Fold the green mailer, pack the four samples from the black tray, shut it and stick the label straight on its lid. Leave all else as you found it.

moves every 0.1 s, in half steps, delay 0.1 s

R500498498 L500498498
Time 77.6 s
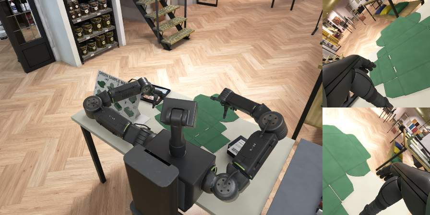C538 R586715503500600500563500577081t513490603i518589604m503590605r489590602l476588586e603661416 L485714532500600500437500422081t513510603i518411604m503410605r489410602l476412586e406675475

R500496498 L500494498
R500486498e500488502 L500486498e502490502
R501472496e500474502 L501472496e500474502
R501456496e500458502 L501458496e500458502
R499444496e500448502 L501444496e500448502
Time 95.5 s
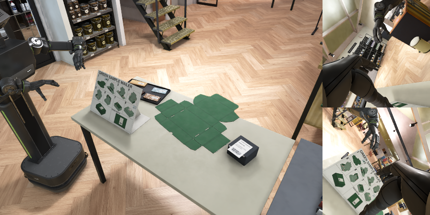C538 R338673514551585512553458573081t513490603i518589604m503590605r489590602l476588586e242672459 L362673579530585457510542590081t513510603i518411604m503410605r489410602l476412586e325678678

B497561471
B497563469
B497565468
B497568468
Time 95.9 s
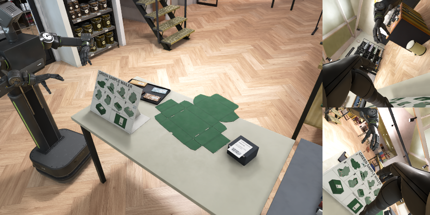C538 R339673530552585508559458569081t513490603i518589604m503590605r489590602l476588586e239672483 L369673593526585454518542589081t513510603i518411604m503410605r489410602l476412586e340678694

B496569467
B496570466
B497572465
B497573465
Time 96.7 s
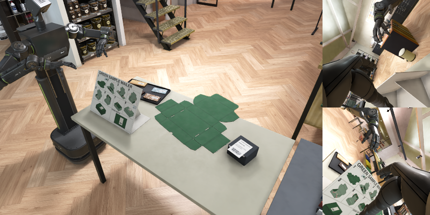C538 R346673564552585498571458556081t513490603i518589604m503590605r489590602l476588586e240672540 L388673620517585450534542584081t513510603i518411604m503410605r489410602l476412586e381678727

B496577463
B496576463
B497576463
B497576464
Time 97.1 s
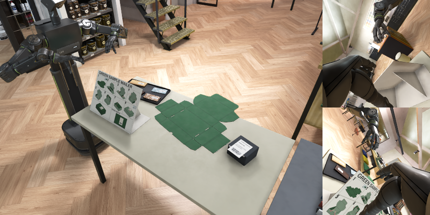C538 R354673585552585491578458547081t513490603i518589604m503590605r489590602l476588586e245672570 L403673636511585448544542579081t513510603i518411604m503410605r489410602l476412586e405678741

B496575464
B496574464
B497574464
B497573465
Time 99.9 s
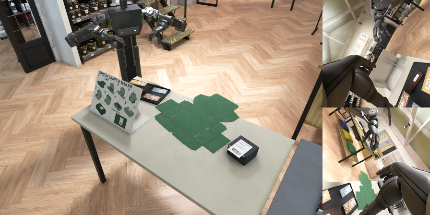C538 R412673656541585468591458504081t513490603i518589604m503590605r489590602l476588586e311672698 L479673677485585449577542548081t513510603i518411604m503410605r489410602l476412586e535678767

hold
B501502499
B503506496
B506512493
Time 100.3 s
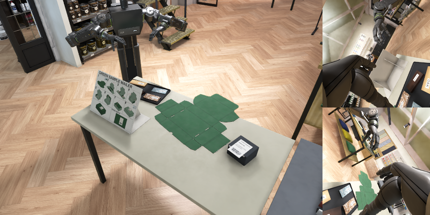C538 R412673656541585467591458503081t513490603i518589604m503590605r489590602l476588586e312672699 L479673677485585450577542548081t513510603i518411604m503410605r489410602l476412586e537678767

B509517491
B512521489
B514525487
B516529484
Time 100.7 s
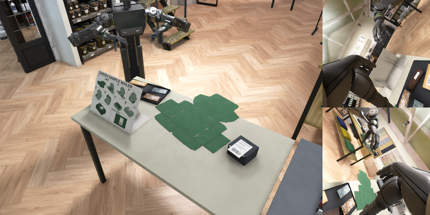C538 R417673654540585466591458501081t513490603i518589604m503590605r489590602l476588586e317672700 L485673673483585450578542546081t513510603i518411604m503410605r489410602l476412586e543678763

B519533482
B521537480
B523541478
B526545475
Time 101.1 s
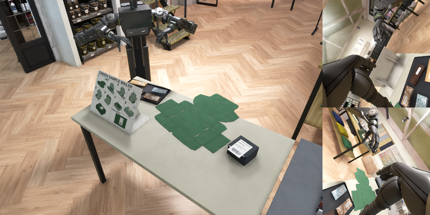C538 R426673650538585464591458496081t513490603i518589604m503590605r489590602l476588586e328672701 L495673666481585451581542541081t513510603i518411604m503410605r489410602l476412586e557678752

B528548473
B529551472
B531554471
B533557469
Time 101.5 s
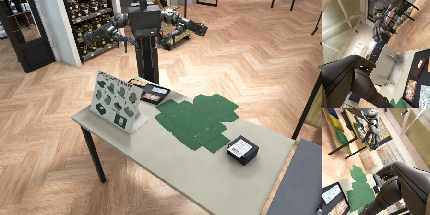C538 R439673644535585461590458489081t513490603i518589604m503590605r489590602l476588586e344672703 L508673654477585453584542535081t513510603i518411604m503410605r489410602l476412586e577678736

B534559468
B535561467
B537562465
B538564464
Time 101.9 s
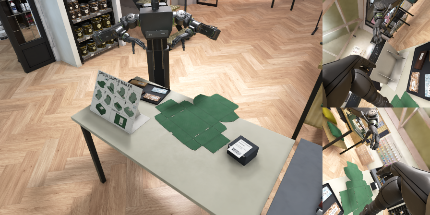C538 R452673636532585459589458481081t513490603i518589604m503590605r489590602l476588586e365672702 L522673640473585455586542528081t513510603i518411604m503410605r489410602l476412586e599678714

B538565464
B538566464
B539567463
B539567463
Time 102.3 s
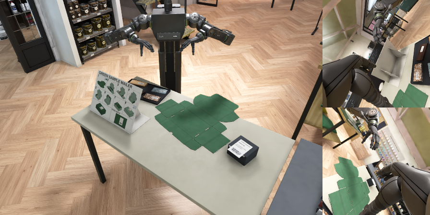C538 R468673623527585455586458471081t513490603i518589604m503590605r489590602l476588586e387672700 L538673619468585458589542517081t513510603i518411604m503410605r489410602l476412586e621678687

B539567463
B539566464
B539566464
B538565464
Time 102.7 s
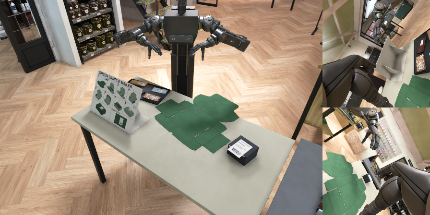C538 R482673610522585452582458462081t513490603i518589604m503590605r489590602l476588586e410672695 L552673598463585462590542508081t513510603i518411604m503410605r489410602l476412586e641678656

B537564465
B536562466
B534560467
B533557468
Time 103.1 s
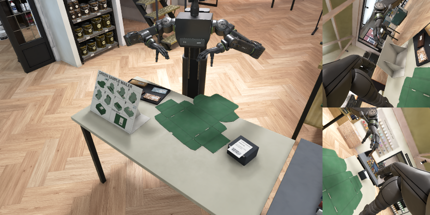C538 R494673596516585451578458454081t513490603i518589604m503590605r489590602l476588586e431672688 L562673577460585466591542498081t513510603i518411604m503410605r489410602l476412586e657678626

B532555470
B530552472
B528550473
B527546474
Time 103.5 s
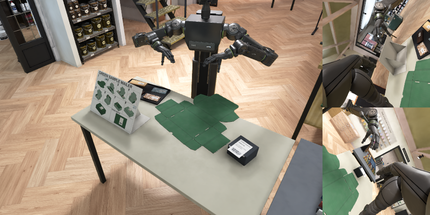C538 R502673585513585449574458448081t513490603i518589604m503590605r489590602l476588586e448672680 L568673561457585469590542491081t513510603i518411604m503410605r489410602l476412586e668678598

B525543476
B522539479
B519535481
B517531483
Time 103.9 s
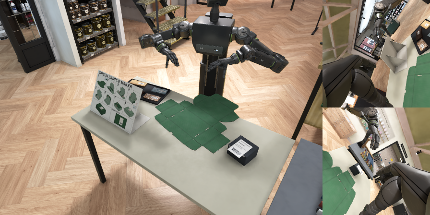C538 R509673572509585449570458442081t513490603i518589604m503590605r489590602l476588586e461672673 L573673544455585473589542484081t513510603i518411604m503410605r489410602l476412586e675678575

B515527485
B513523488
B510518490
B508514492
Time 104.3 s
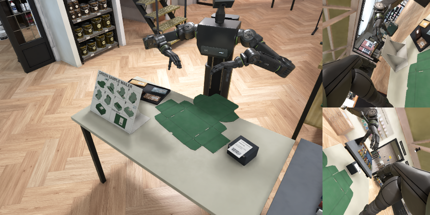C538 R512673566507585448567458439081t513490603i518589604m503590605r489590602l476588586e470672668 L575673534454585475588542481081t513510603i518411604m503410605r489410602l476412586e679678561

B505509495
B503505498
hold
hold
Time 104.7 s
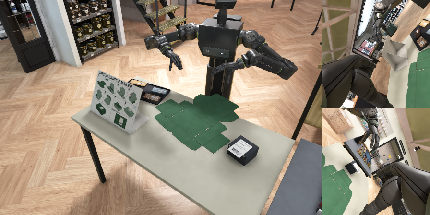C538 R513673564506585448567458438081t513490603i518589604m503590605r489590602l476588586e472672666 L576673532453585475588542480081t513510603i518411604m503410605r489410602l476412586e680678555

hold
hold
hold
B502501499
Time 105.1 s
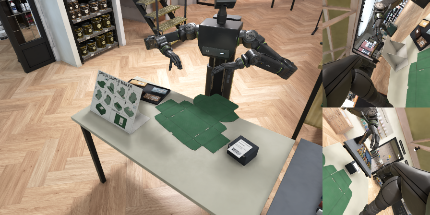C538 R513673564506585448567458438081t513490603i518589604m503590605r489590602l476588586e472672666 L575673532453585475588542480081t513510603i518411604m503410605r489410602l476412586e680678555

B510504497
B523508493
B534512489
B538513488
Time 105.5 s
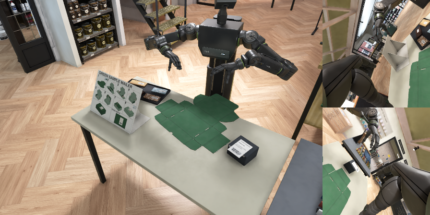C538 R511673561505585448566458438081t513490603i518589604m503590605r489590602l476588586e472672662 L573672527453585475588542478081t513510603i518411604m503410605r489410602l476412586e678678550

B533512489
B521507493
hold
hold
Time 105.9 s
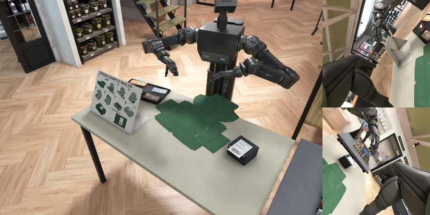C538 R506674547504586449564458435081t513490603i518589604m503590605r489590602l476588586e470672652 L567674512453585478587542476081t513510603i518411604m503410605r489410602l476412586e673678534

hold
hold
hold
hold
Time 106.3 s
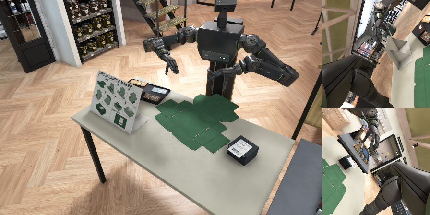C538 R507673550504585448564458436081t513490603i518589604m503590605r489590602l476588586e470672653 L568673516452585477587542476081t513510603i518411604m503410605r489410602l476412586e673678534

hold
hold
hold
hold
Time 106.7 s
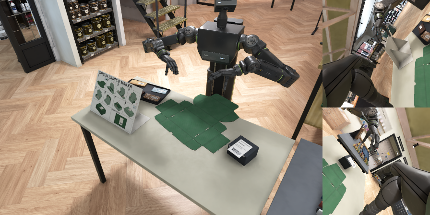C538 R507673550504585448564458436081t513490603i518589604m503590605r489590602l476588586e470672653 L568673515452585477587542476081t513510603i518411604m503410605r489410602l476412586e673678534

hold
hold
Lt512493502i500495498m500498500
Lt538470498i502485492m500488498r500495498l499499499
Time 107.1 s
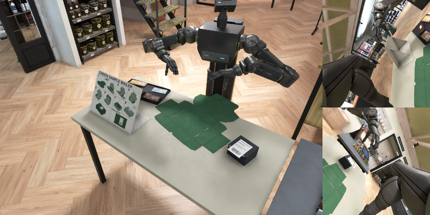C538 R506674549504585448564458436081t513490603i518589604m503590605r489590602l476588586e470672653 L567673515453585477587542476081t513510603i518411604m503410605r489410602l476412586e673678534

Lt550444484i503478487m500477493r498486494l497497498
Lt537426467i504475481m500468485r497474485l494491493
Lt504428460i503482485m500477487r497479487l491484486
Lt485451471i502490490m500487490r497483486l493488489
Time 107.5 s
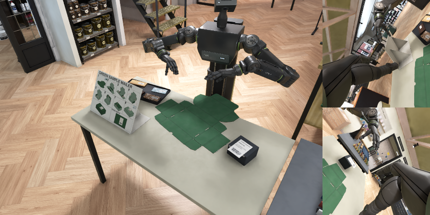C538 R506673550504585448564458436081t513490603i518589604m503590605r489590602l476588586e470672653 L568673515453585477587542476052t568450584i521388590m503383596r487391593l473409584e673678534

Lt481476487m500492492
Lr499494494
Lt494497499i500497496l499498497
Rt512507502i500505498m500502500 Lr500499499
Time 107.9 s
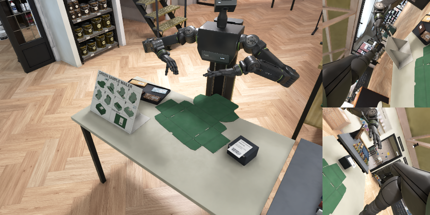C538 R506673550504585448564458436081t513490603i518589604m503590605r489590602l476588586e470672653 L568673515452585477587542476024t549414563i522384586m503372586r485379582l467399574e673678534

Rt538530498i502515492m500512498r499505498l499501499
Rt550556485i503522487m500523493r498514494l497505496 Li501496495
Rt537574467i504525481m500531485r497526485l493511492
Rt504572460i503518485r497521487l492513489
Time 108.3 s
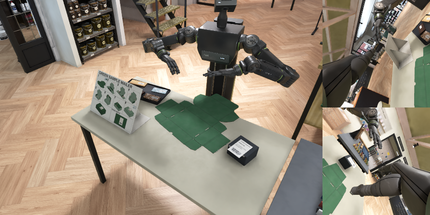C538 R506673550504585448564458436075t547513603i519601599m503601604r489595600l476588586e470672653 L568673515453585477587542476023t547413562i522383586m503371585r485378582l467397572e673678534

Rt484549471i502510490m500514490r498517486l493512488
Rm500507494
Rm500505495r499505495
R502500502t494503499i500503496r499503498l498504496 L502500502
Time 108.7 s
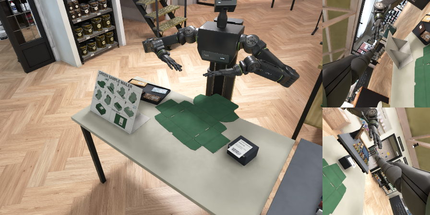C538 R506673550504585448564458436023t551585563i522616587m503626589r486620583l468600575e470672653 L568673515453585477587542476024t547413562i522382584m503371585r485378582l467397572e673678534

R503510505502502500500l499502497 L502510502500500498500
R505526509504506499500 L500526500503500496500
R508554515509512497500i501504495r500500499l500501499 L498554498506500491500
R513578520515516494500r500499500 L499582496508498487500
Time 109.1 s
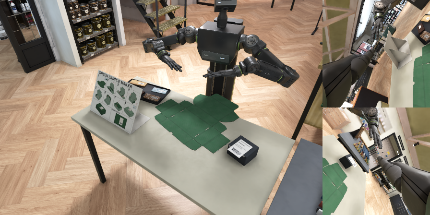C538 R507676550503586449563459434023t546587563i522617586m503628586r485622582l467602572e470672653 L568675515453586478588542476024t547413562i522382584m503371585r485378582l467397572e673678534

R516602525519522493500 L497604493511498484500i500501500
R518614527521524493500l500500499 L497616493513498482500
R517622529521526493500r500501500l500501499 L497624491513498482500
R519624532521526493500 L497628491514498480500i500496495
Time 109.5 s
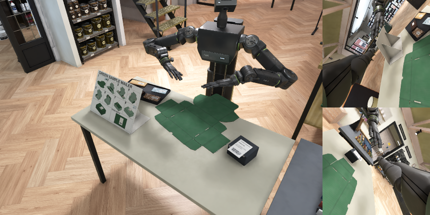C538 R509692554501591458553464424024t546587563i522618584m503628586r485621582l467603572e471674657 L567692513461590483591535479022t547413562i522384587m503371585r485378582l467397572e672682536

R519626532524526492500l500501499 L497628491514498480500
R519626532524526492500l500501499 L497628491514498480500
R519626532524526492500 L497628491514498480500
R517626531523526494500 L497630491514498480500
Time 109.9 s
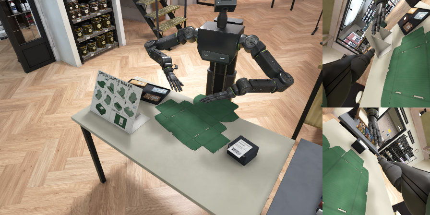C538 R511712559500595469540472413024t546587563i522618584m503628586r485622582l467604571e473680661 L567712512471595489595527483023t547413562i522382585m503371585r485378582l467397572e669688537

R517626531521526493500i500499500 L495628491514498480500
R517626529521526493500 L497630493514498480500
R518624527521524493500 L497626493511498482500
R516620527519522495500i500504495 L497622493511498484500
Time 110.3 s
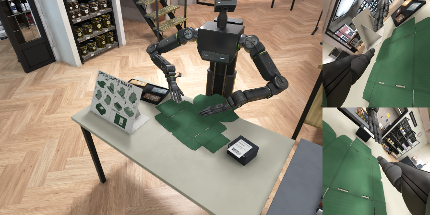C538 R514732563501598481526481405022t546587563i522616587m503628586r485622582l467604570e477688662 L566733510482598497597518485024t547413562i522382585m503371585r485378582l467397572e664694538

R512612522515518496500 L499614496508500487500
R510602516511512498500 L498604498506500491500
R505586509 L500588500
R503572505 L500570500
